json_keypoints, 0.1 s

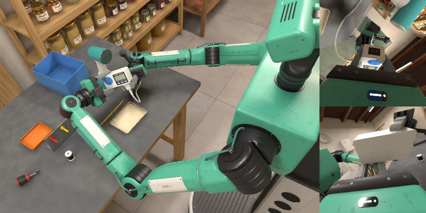R 607 59 1051, -41 88 25, 81 47 -35, 28. L 678 77 1069, -14 -98 -16, 49 -21 84, 58. Base. Camera 83 603 1863, 35 -50 -79, -86 -51 -5
{"right": {"points": [656.1, -46.1, 1021.3, 587.6, 48.0, 1059.2, 626.7, 70.8, 1042.3]}, "left": {"points": [694.9, 194.6, 1087.9, 697.6, 69.3, 1101.9, 659.2, 85.2, 1036.1]}, "base": [0.0, 0.0, 0.000]}

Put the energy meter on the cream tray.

{"right": {"points": [661.2, -49.0, 1029.6, 605.3, 51.7, 1064.7, 621.5, 61.1, 1057.9]}, "left": {"points": [693.8, 194.2, 1083.6, 689.2, 69.7, 1088.2, 658.6, 87.1, 1030.5]}}
